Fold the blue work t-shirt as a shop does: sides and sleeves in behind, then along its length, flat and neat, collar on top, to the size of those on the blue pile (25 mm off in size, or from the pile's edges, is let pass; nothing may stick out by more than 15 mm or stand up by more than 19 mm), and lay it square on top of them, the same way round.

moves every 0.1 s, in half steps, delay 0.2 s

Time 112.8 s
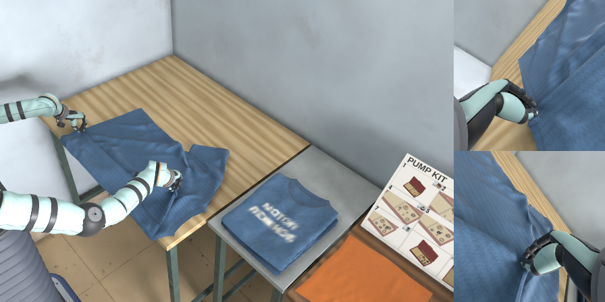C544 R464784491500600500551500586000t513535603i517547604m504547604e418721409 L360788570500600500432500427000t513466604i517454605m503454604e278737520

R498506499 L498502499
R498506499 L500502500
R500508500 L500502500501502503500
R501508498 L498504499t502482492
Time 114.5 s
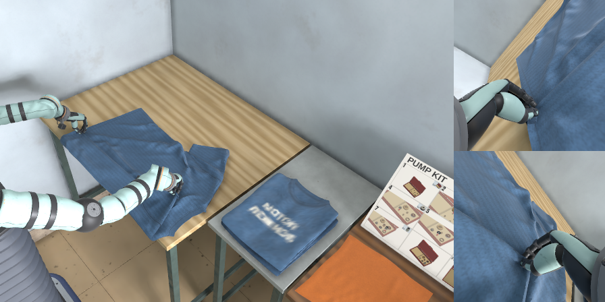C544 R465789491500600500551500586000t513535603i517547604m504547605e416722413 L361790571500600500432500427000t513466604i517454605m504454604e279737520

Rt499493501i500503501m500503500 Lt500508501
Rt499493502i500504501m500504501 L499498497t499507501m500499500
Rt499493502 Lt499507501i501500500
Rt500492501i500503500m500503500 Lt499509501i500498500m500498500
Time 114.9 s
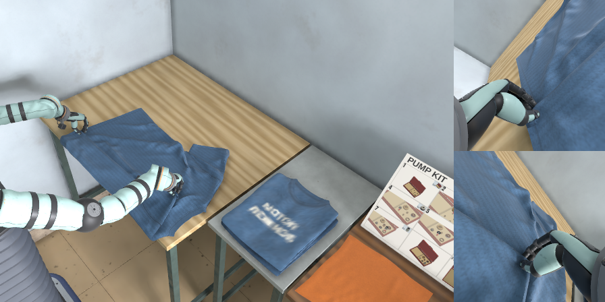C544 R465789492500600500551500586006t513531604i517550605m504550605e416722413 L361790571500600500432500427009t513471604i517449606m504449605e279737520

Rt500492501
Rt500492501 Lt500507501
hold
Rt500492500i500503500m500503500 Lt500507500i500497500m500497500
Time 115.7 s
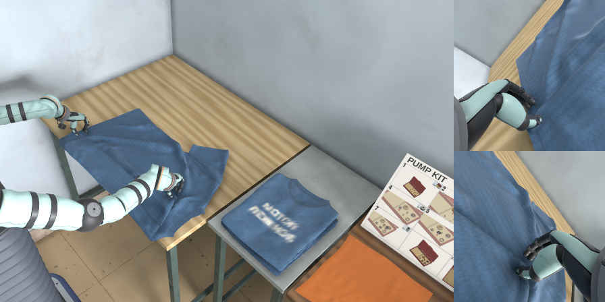C544 R465789492500600500551500586022t513520604i517555605m504555605e416722413 L361790571500600500432500427022t513479604i517445606m503445605e279737520

hold
Rt500494500i500505500m500505500 Lt500507500i500495500m500495500
R498498499t500495500
hold
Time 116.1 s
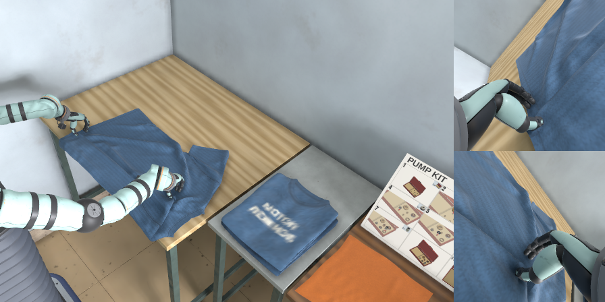C544 R465789491500600500551500586029t513517604i517558605m504558605e416722412 L361790571499600500432500427028t513483604i518442606m503442605e279737520

Lt500502500
Rt500502500i500499500m500499500
Rt501509499i500495499m500497499 L499498497t500498500i500503499m500501500
Rt501516498i500491498m500495499 Lt500493500i500506499m500502500
Rt501517497i500490498m500495499 Lt501488499i500508498m500504499
Rt499496501i500504501m500503501 Lt501487498i500507498m500504499
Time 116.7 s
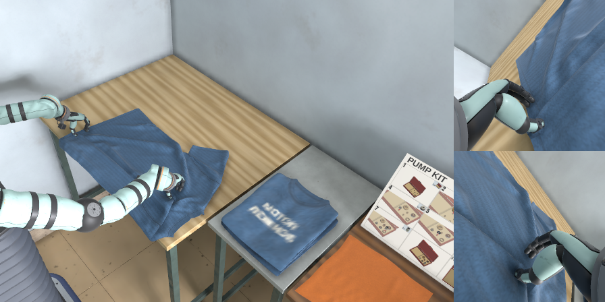C544 R465789491500600500551500586030t513517604i517559605m504560605e416722413 L361790571499600500432500427033t513485604i518440605m503439605e279737520

R498498499t499489502m500504501 Lt501492498i500504499
Rt499485503 Lt500498500m500502500
R499496497t499489501 L498496499t499503501i500499501
R497490496 L498492499t499504501
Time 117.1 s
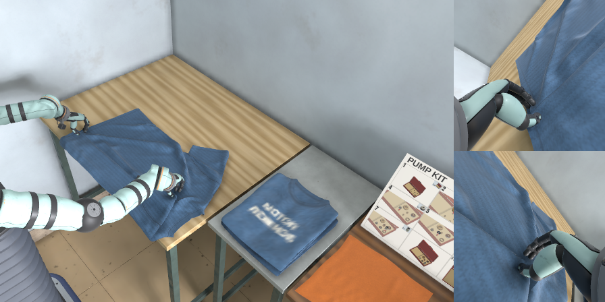C544 R465789492500600500551500586025t513521604i517558605m504560605e416722413 L361790570499600500432500427015t514473602i518448603m503444604e279737520

R497480496 L499488497i500499501
R499468497 L499480497
R499456497500502500500t500503500 L498472499t500502501i500496501m500498501
R499446497501506503500t501505500 L498466499t500505501i500492501m500495501
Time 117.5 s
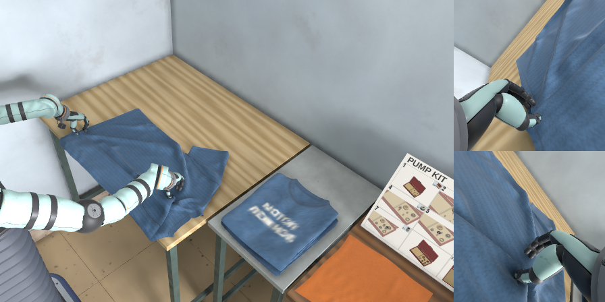C544 R465788491500600500551500586034t512514605i517560605m504560605e417722411 L361789571500600500432500427018t513476603i518447604m503444604e279737520

R499444497501510503500 L498466499
R498466499500506500500 L498478499
hold
hold
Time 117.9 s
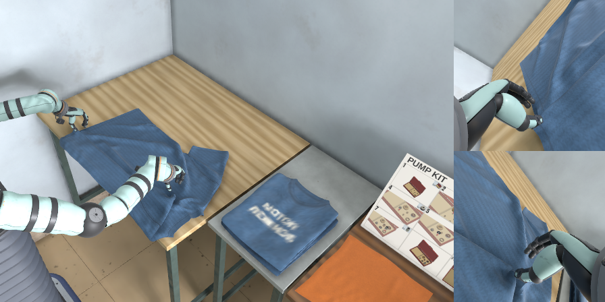C544 R465777491499600500555500584031t513517605i517560605m504560605e420720407 L361783571500600500432500427027t513480604i518441606m503441605e278736521

hold
R499492497500502500500 L499492497t500502500i500499500m500498500
R500484496500504500500 L499484497t500503500i500497500m500497500
R501476494500506500500 L500474496
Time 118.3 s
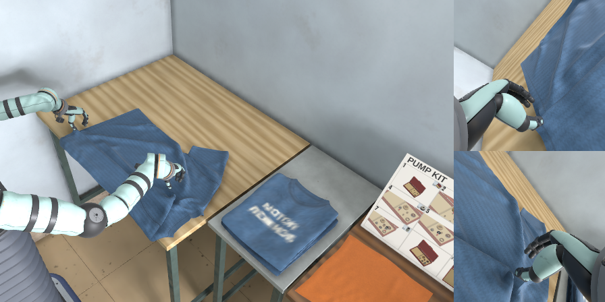C544 R465776491499600500555500583030t513518605i517560605m504560605e420720407 L360782571499600500432500427030t513482604i518439606m503440606e278736521

R502468492500510500500 L500464496
R502458492500514500500 L501454494
R504450491500516500500 L501448494
R505446489500516500500 L501442494
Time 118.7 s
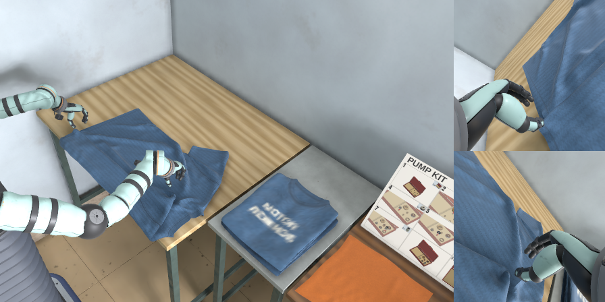C544 R466772490499600500560500580030t513518605i517560605m504560605e421719405 L361777570500600500432500427035t513484604i518437606m503437606e277735522

R505444489500518500500 L502436492
R505442489500520500500 L502434492
R504442488500518500500 L504436493
R505444489500518500500 L504440493
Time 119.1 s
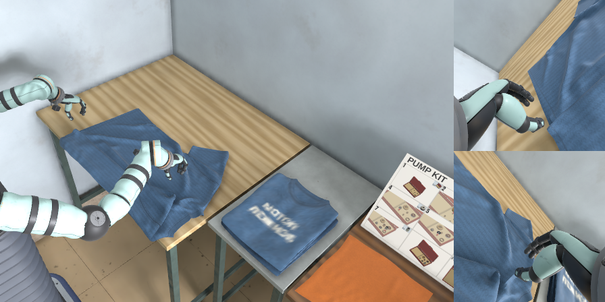C544 R467759488500600500571500570030t513518605i517560605m504560605e424716402 L361763569500600500432500427035t513485604i518436606m503437606e278733525

R504448491500516500500 L501444494
R502456492498514499500 L501452494
R501464494498512499500 L501460494
R503474495500508500500 L500472496
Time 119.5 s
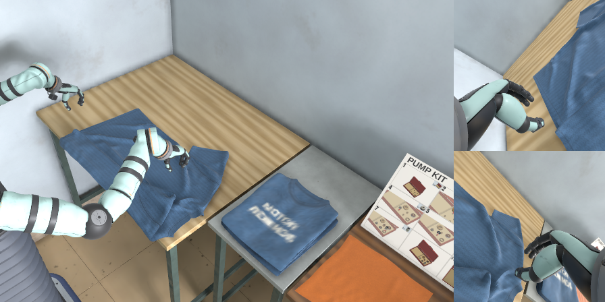C544 R468749487500600501579500561030t513518605i517560605m504560605e425713402 L362752568500600500432500427035t513485604i518436606m503437606e280731527

R502482496 L499482497
hold
hold
hold
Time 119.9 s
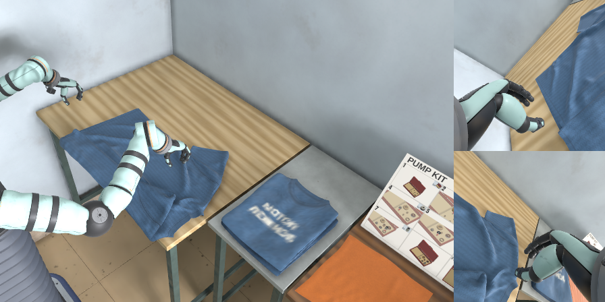C544 R469743486500600500583500556030t513518605i517560605m504560605e426712403 L362746567500600500432500427035t513485604i518436606m503437606e281729528

B503500500
B511500500
R500498500 B521500500
B532500500
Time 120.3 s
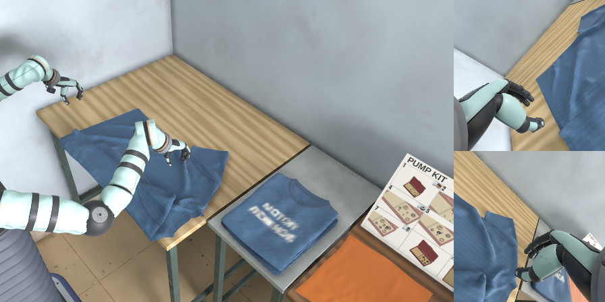C544 R469743486500600500583500556030t513518605i517560605m504560605e426712403 L363745567500600500432500427035t513485604i518436606m503437606e281729529

B541500500
B549500500
B554500499
L500496500 B557500499
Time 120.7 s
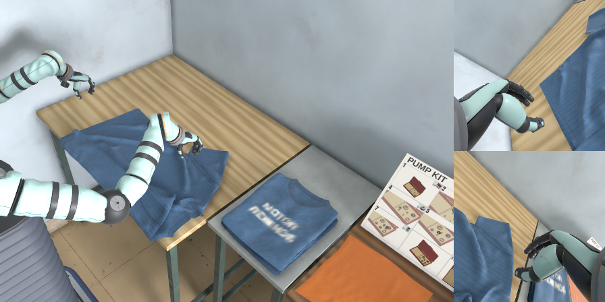C544 R483743499500600500583500556030t513518605i517560605m504560605e440712417 L376746580500600500432500427035t513485604i518436606m503437606e296729542

B557500500
B555500500
B551500500
B545500500
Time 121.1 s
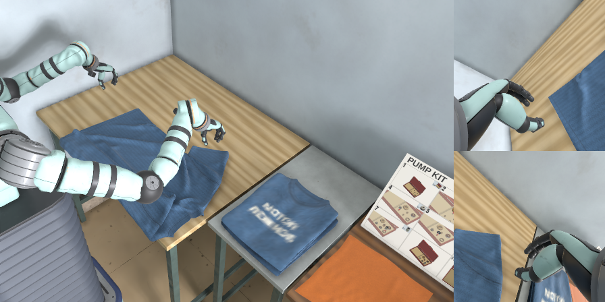C544 R502743517500600500583500556030t513518605i517560605m504560605e458712434 L395746598499600500432500427035t513485604i518436606m503437606e314729560

B537500500
B528500500
B517500500
hold
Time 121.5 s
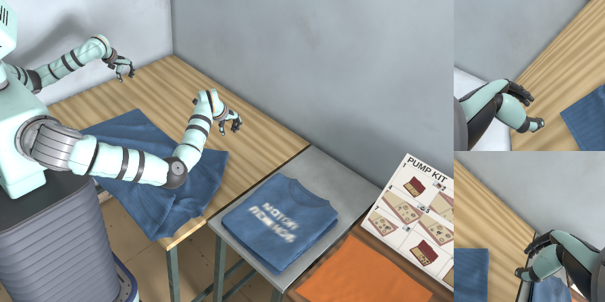C544 R514744529500600500583500556030t513518605i517560605m504560605e470712445 L408746610499600500432499427035t513485604i518436606m503437606e325729571

hold
hold
hold
hold
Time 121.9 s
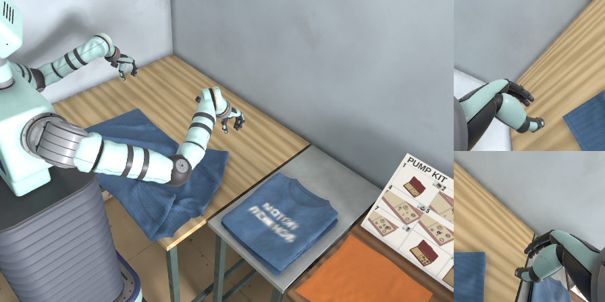C544 R514742529500600500583500556030t513518605i517560605m504560605e471712446 L407745610500600500432500427035t513485604i518436606m503437606e326729573

hold
hold
hold
hold
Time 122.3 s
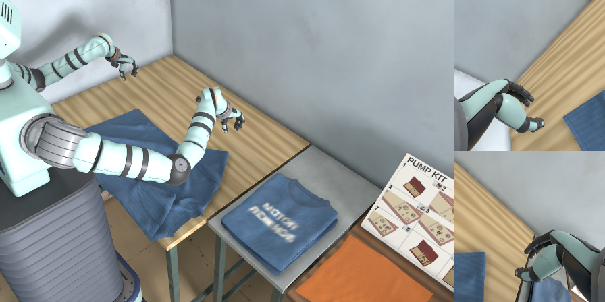C544 R515743530500600500583500556030t513518605i517560605m504560605e471712447 L409746611499600500432499427035t513485604i518436606m503437606e327729573

hold
R498500499 L498500499
R500510500e497516505 L500510500e504510502
R500522500e496534507 L500522500e503524504
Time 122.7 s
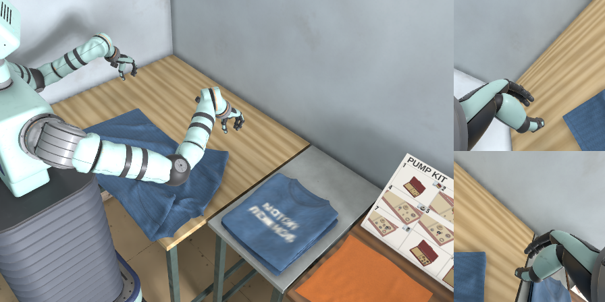C544 R514743529500600500583500556030t513518605i517560605m504560605e471712446 L408746611500600500432500427035t513485604i518436606m503437606e327729572

R498536499e498550508 L498536499e502538505
R498546499e499556506 L498544499500500500500e502544505
R498548499500500500500e499558506 L499548497e502546505
R498542499e501554507 L499544497e501544507
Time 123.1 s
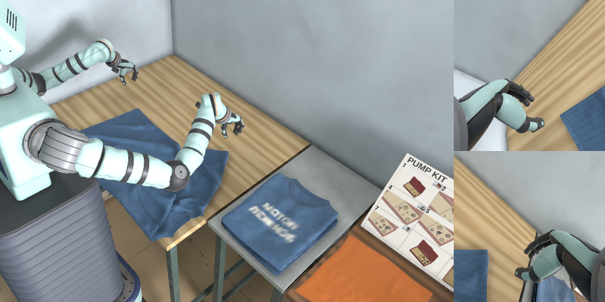C544 R515752530500600500583500556030t513518605i517560605m504560605e471722447 L408754611499600500432499427035t513485604i518436606m503437606e326737573

R499538497e504552506 L498538499500500500500e503542508
R499536497500500500500e505550504 L498534499e505542509
R498534499e505550504 L498534499e505542509
R498536499e504550506 L498536499e502542510
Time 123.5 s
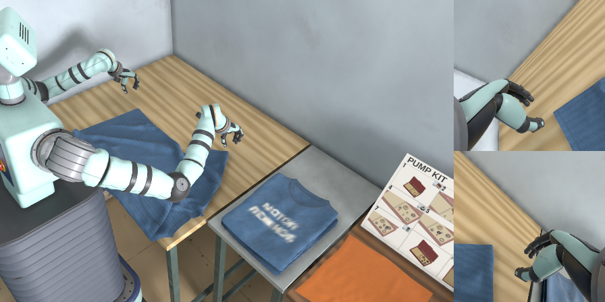C544 R515762530499600500583501556030t513518605i517560605m504560605e471734448 L408765611499600500432499427035t513485604i518436606m503437606e326747574

R498534499e505550504 L499534497e502540510
R499534497e505550504 L499534497e502540510
R497532496e504550506 L498532499e501540512
R497528496e505550507 L498528499e502538514
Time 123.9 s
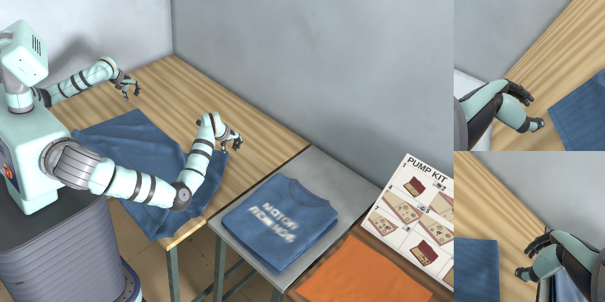C544 R515771530499600500583501556030t513518605i517560605m504560605e472746448 L408773611499600500432499427035t513485604i518436606m503437606e326757576

R498518499e507548508 L499520497e502534519
Re505534509 Le501520516
R498496499501500498500 L498496499
hold
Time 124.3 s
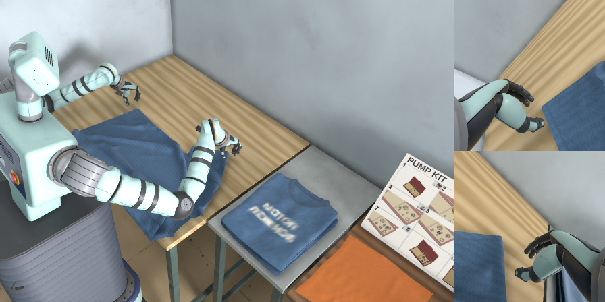C544 R515776529499600500583501556030t513518605i517560605m504560605e473754449 L408779611499600500432499427035t513485604i518436606m503437606e326763579

hold
hold
Ri500501500m500501500
Rt500497500i500504500m500503500 L500500500500498500500
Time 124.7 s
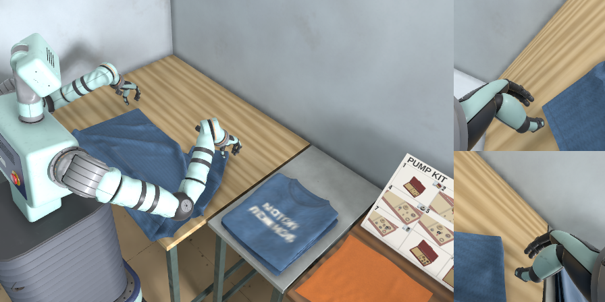C544 R514775529500600500583500556030t513518605i517560605m504560605e473756449 L408778611499600500432499427035t513485604i518436606m503437606e325763580

R497498501500502500500 L498498499501496498500
R496498505500504500500 L499496497501494498500
R495498506500506500500m500501500 L500498496500490500500
R495498511500506500500 L502498496500486500500
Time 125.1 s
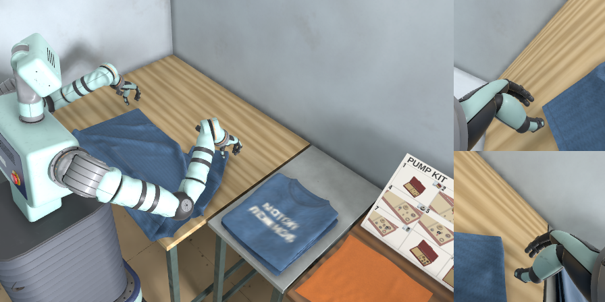C544 R514775530500600500583500556035t513516605i517563605m504563605e473756449 L408778611500600500433500426035t513485604i518436606m503437606e325763580

R494498513500508500500 L501498498500482500500
R493500514500510500500 L501500498500480500500
R492500516500510500500 L502500496500478500500
R493500519500512500500 L502498496502474501500
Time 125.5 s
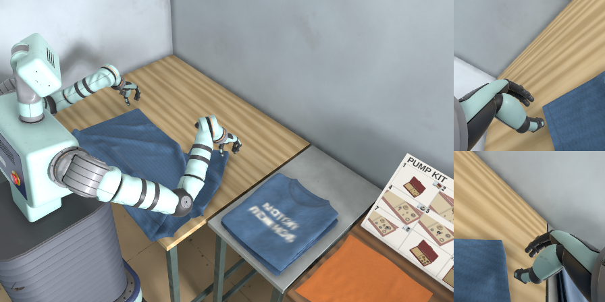C544 R513775533500600500586500551036t513515605i517564605m504563605e472756453 L409778611500600500443500418035t513485604i518436606m503437606e328764579

R493500519500512500500 L502500496502470501500
R491504518500514500500 L502500496500468500500
R491504518500516500500 L502500496500468500500
R491504518500514500500 L501502498502468501500
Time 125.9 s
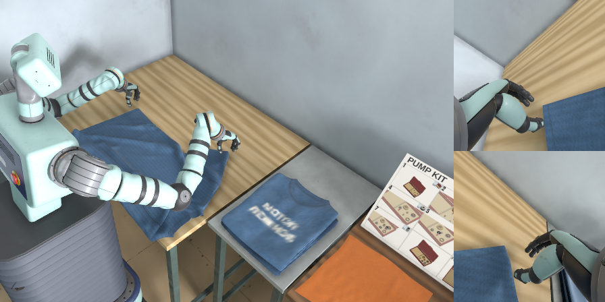C544 R512777538500600500591500541036t513515605i517564605m504563605e470756460 L409779610500600500464500407035t513485604i518436606m503437606e335768575

R491504518501514498500 L502502496500466500500
R493506514501516498500 L502502496500464500500
R494508513500516500500 L502504496502464501500e539508475
R495508511500516500500 L500504496502464501500
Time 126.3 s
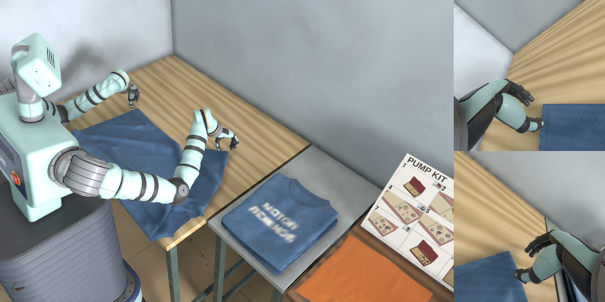C544 R511778542500600500595500531036t513515605i517564605m504563605e468756464 L410779610500600499487499401035t513485604i518436606m503437606e341770571

R496508509500516500500 L500504496500466500500
R496508505500516500500 L501506498500466500500
R496508503500516500500 L501506498502466501500
R497510501500514500500 L499506497502470501500
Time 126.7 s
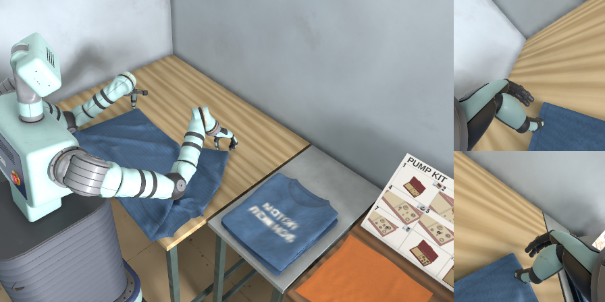C544 R510781544499600500598501517036t513515605i517564605m504563605e465756470 L410781610500600500517499402035t513485604i518436606m503437606e353773563

R498510499498514499500 L499506497502472501500
R498510499498512499500 L499508497500472500500
R498510499500510500500 L498510499500476500500
R498510499501510498500 L498512499502480501500e513496497
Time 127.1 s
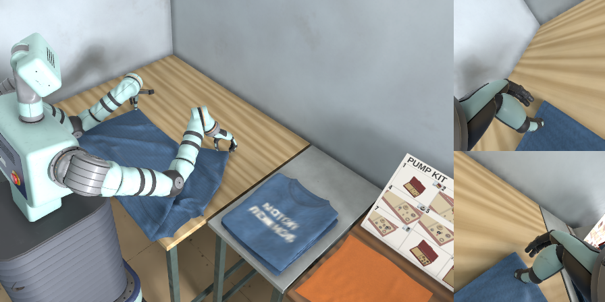C544 R510784545499600499600501507036t513515605i517564605m504563605e463756473 L410783610500600500540500408035t513485604i518436606m503437606e360773557

R496510498500508500500 L499510497502482501500e512496499
R496508498500506500500 L499508497501484498500
R498504499500506500500 L498506499500488500500
R498502499 L498502499500492500500
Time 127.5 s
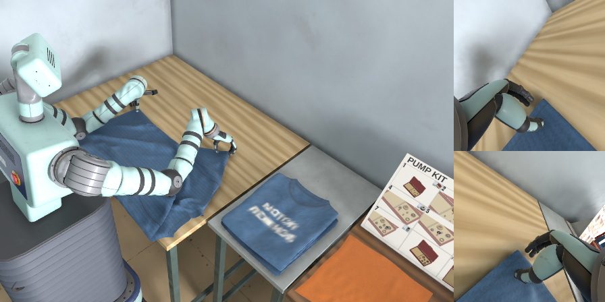C544 R510787545500600499600500500036t513515605i517564605m504563605e462757475 L410787610500600500553500415035t513485604i518436606m503437606e363773555

R499500497500502500500 L499500497
hold
L498498499
hold
